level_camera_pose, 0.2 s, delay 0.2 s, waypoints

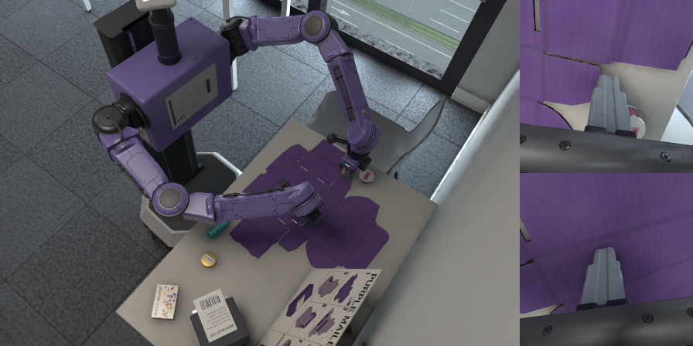R 162 1215 576, 19 96 21, 63 -28 72, 0. L 300 1214 728, -2 100 -2, 66 3 75, 0. Base. Camera 1230, 1 86 52, 100 -1 0
R541804394519596521563472572000 L575803432498600498566503575000 B500500500

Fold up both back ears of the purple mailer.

R540806394518596521564472572000 L569794425479594475562533571000
